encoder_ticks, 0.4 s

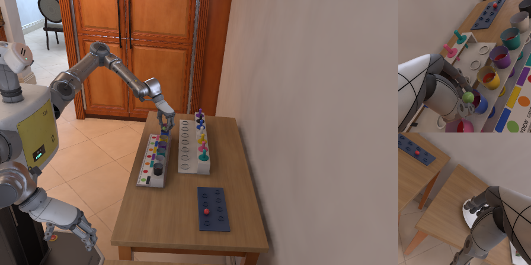R joints -15 89 38 130 -97 78 -143, 406 -387 226, 0 0 -100, 100 0 0, 104, tips 9 -10 133, 25 112 135, 7 113 135, -11 113 131. L joints 48 103 -62 126 83 -33 15, 538 434 118, 0 0 -100, -89 46 0, 17, tips 15 -31 134, 26 -66 136, 6 -63 135, -11 -46 60. Torso joints 706. Base. Camera 728 -884 908, 0 86 -52, 99 6 10
1879,3059,2476,3528,946,2938,416,104,9,-10,133,25,112,135,7,113,135,-11,113,131,2593,3219,1338,3477,2996,1674,2222,17,15,-31,134,26,-66,136,6,-63,135,-11,-46,60,706,0,0,2048

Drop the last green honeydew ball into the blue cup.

1879,3059,2476,3528,946,2938,416,104,9,-10,133,25,112,135,7,113,135,-11,113,131,2595,3220,1339,3478,3000,1672,2220,37,14,-22,134,25,-78,135,6,-77,135,-11,-45,66,706,0,0,2048
